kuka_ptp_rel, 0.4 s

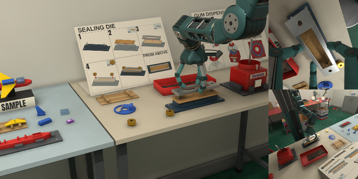R joints 22 18 67 -38 -71 -109, 445 -219 69, -3 1 -100, -7 100 1, 58, tips 0 -34 151, 38 22 153, -29 17 150. Torso joints 835. Base. Camera -125 799 517, 60 -71 -37, -77 -64 -4

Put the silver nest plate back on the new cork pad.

PTP_REL {A1 0.03, A2 0.15, A3 -0.87, A4 -0.15, A5 0.59, A6 0.44}
GRIP(43.7)
